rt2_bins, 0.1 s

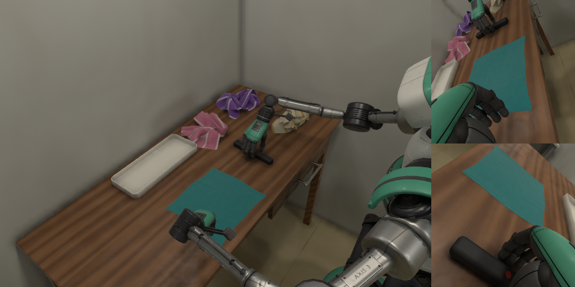R 619 -153 801, -1 -1 -100, 15 99 -1, 46, tips 15 16 125, 21 77 125, 4 77 125, -12 78 122, -28 80 109. L 513 350 877, 1 0 -100, -34 94 -1, 40, tips 15 -19 124, 21 -74 125, 4 -74 125, -12 -75 122, -27 -77 109. Base. Camera 132 814 1708, 46 -64 -62, -83 -56 -4

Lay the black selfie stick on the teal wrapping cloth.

0 128 128 128 128 128 128 134 128 128 128 128 128 128 128 128 128 128 128 128 128 128 128 128 128 128 128 128 128 149 128 128 128 128 128 128 128 128 128 128 128 128 128 128 128 128 128 128
